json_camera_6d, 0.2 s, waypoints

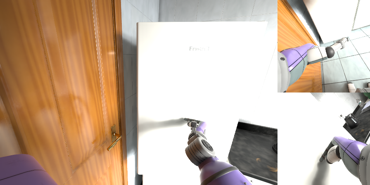R 254 141 584, -26 -18 95, 97 -7 25, 0, tips 9 56 117, 20 32 117, 6 46 64, -10 43 56. L -126 784 428, 15 99 6, -20 9 -98, 74, tips 111 -40 63, 24 -127 113, 4 -131 118, -15 -128 113. Base. Head 32 17. Camera 1480, 0 -96 -29
{"right": {"position": [0.254, 0.141, 0.584], "rotation": [-0.025, -0.982, -0.188, 0.966, -0.071, 0.247], "gripper": 0.000, "thumb": [0.009, 0.056, 0.117], "index": [0.020, 0.032, 0.117], "middle": [0.006, 0.046, 0.064], "ring": [-0.010, 0.043, 0.056]}, "left": {"position": [-0.126, 0.784, 0.428], "rotation": [0.969, -0.137, -0.208, -0.196, 0.093, -0.976], "gripper": 0.074, "thumb": [0.111, -0.040, 0.063], "index": [0.024, -0.127, 0.113], "middle": [0.004, -0.131, 0.118], "ring": [-0.015, -0.128, 0.113]}, "base": [0.000, 0.000, 0.000], "head": [0.550, 0.299]}

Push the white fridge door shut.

{"right": {"position": [0.267, 0.122, 0.604], "rotation": [-0.014, -0.978, -0.209, 0.970, -0.063, 0.233], "gripper": 0.000, "thumb": [0.017, 0.069, 0.110], "index": [0.023, 0.022, 0.110], "middle": [0.006, 0.045, 0.063], "ring": [-0.010, 0.043, 0.057]}, "left": {"position": [-0.126, 0.783, 0.428], "rotation": [0.969, -0.137, -0.208, -0.196, 0.093, -0.976], "gripper": 0.073, "thumb": [0.110, -0.040, 0.064], "index": [0.024, -0.126, 0.113], "middle": [0.004, -0.131, 0.118], "ring": [-0.015, -0.127, 0.113]}, "base": [0.000, 0.000, 0.000], "head": [0.551, 0.302]}
